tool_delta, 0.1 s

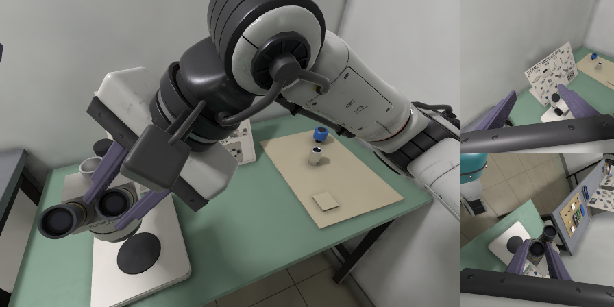R -149 232 165, -65 76 2, -70 -62 36, 39. L -345 81 295, 19 65 74, 97 0 -25, 103. Base. Camera 1246, 0 66 75, 100 0 0

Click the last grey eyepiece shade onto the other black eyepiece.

R491501510500498500490 L500499501
